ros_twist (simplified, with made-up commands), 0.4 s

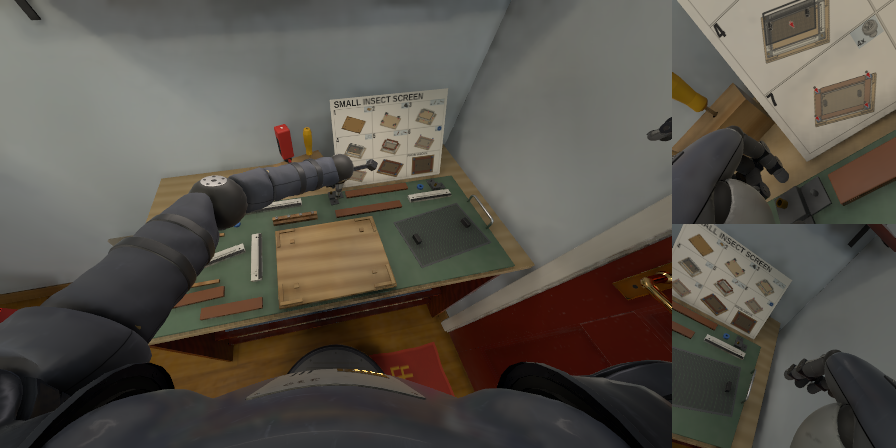R 339 -445 1279, 0 0 -100, 100 0 0, 96, tips 15 -12 123, 21 106 124, 4 106 125, -13 107 122, -28 104 102. L 686 2 860, 0 0 -100, -96 -26 0, 24, tips 15 -20 124, 15 -74 125, 6 -44 74, -10 -40 66, -21 -39 59. Base. Head 0 55. Camera 122 0 1456, 57 0 -82, 0 -100 0

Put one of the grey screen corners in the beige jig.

right_twist: {linear: {x: 0.000, y: 0.000, z: 0.000}, angular: {x: 0.00, y: 0.00, z: 0.00}}
right_gripper: {position: 0.096}
right_thumb: {thumb_x: 0.000, thumb_y: 0.000, thumb_z: 0.000}
right_index: {index_x: 0.000, index_y: 0.000, index_z: 0.000}
right_middle: {middle_x: 0.000, middle_y: 0.000, middle_z: 0.000}
right_ring: {ring_x: 0.000, ring_y: 0.000, ring_z: 0.000}
right_little: {little_x: 0.000, little_y: 0.000, little_z: 0.000}
left_twist: {linear: {x: 0.002, y: -0.002, z: -0.030}, angular: {x: 0.00, y: 0.00, z: 0.00}}
left_gripper: {position: 0.024}
left_thumb: {thumb_x: 0.000, thumb_y: 0.000, thumb_z: 0.000}
left_index: {index_x: 0.000, index_y: 0.000, index_z: 0.000}
left_middle: {middle_x: 0.000, middle_y: 0.000, middle_z: 0.000}
left_ring: {ring_x: 0.000, ring_y: 0.000, ring_z: 0.000}
left_little: {little_x: 0.000, little_y: 0.000, little_z: 0.000}
cmd_vel: {linear: {x: 0.000, y: 0.000}, angular: {z: 0.000}}
head: {pan: 0.00, tilt: 0.00}
